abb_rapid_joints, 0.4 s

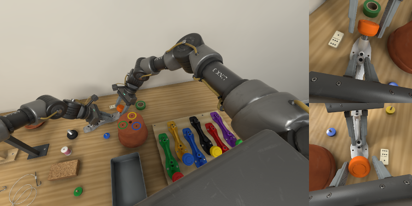R joints 89 14 -127 66 -23 33 -125, 623 -63 31, -5 57 -82, 97 22 9, 58. L joints 78 16 -109 68 -30 17 -117, 614 10 8, 6 -64 -77, -100 -9 0, 19. Torso joints 746. Base. Camera 120 -34 623, 59 -29 -76, -44 -90 0
T_ROB_R: MoveAbsJ [88.7,14.4,-126.9,65.7,-23.0,32.9,-125.5], vmax, fine, tool0;
T_ROB_R: g_MoveTo 58.1;
T_ROB_L: MoveAbsJ [77.9,15.8,-108.6,68.1,-30.3,17.1,-116.5], vmax, fine, tool0;
T_ROB_L: g_MoveTo 19.3;
Set_torso [746.0];
Set_base [0.0,0.0,0.0];

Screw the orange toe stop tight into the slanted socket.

T_ROB_R: MoveAbsJ [88.7,14.3,-126.9,65.5,-23.0,33.1,-125.3], vmax, fine, tool0;
T_ROB_R: g_MoveTo 43.2;
T_ROB_L: MoveAbsJ [77.9,15.8,-108.6,68.2,-30.5,16.9,-116.4], vmax, fine, tool0;
T_ROB_L: g_MoveTo 8.7;
